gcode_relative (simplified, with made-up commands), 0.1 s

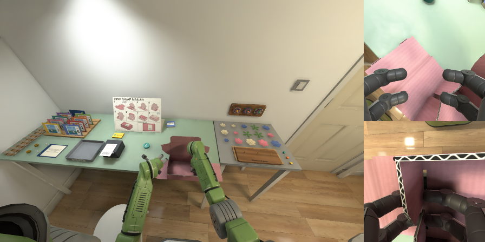R 519 -90 1, 1 -18 -98, 1 98 -18, 0, tips 19 -9 130, 18 5 129, -18 7 127, -18 -8 130. L 507 185 70, 56 6 -82, 65 -65 40, 46, tips 18 31 131, 18 -31 131, -18 -31 131, -18 31 131. Base. Camera 113 7 789, 76 5 -65, 6 -100 0

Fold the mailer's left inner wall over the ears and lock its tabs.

T2 G91 G1 X-1.9 Y9.0 Z-0.4 A-3.7 B0.2 C6.4 S46.1
